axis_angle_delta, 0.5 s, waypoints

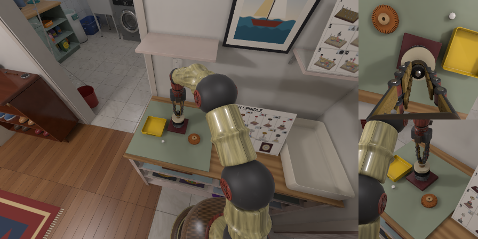R 696 229 1012, 0 0 -100, -12 99 0, 26. Camera 56 199 1768, 60 2 -80, 4 -100 0

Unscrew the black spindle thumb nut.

position: 0.0 0.0 0.3; rotation: -0.45 -0.27 -0.85 0.1; gripper: 3.7
